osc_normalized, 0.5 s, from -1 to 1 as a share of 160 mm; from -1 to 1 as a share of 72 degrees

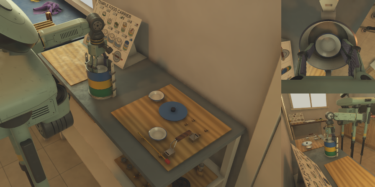R 590 317 923, 0 0 -100, -94 -33 0, 78. Base. Camera 36 -776 1742, 46 63 -63, 80 -59 0

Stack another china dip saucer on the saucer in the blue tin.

[0.000, 0.000, 0.000, 0.000, 0.000, 0.000, -0.56, 0.000, 0.000, 0.000]
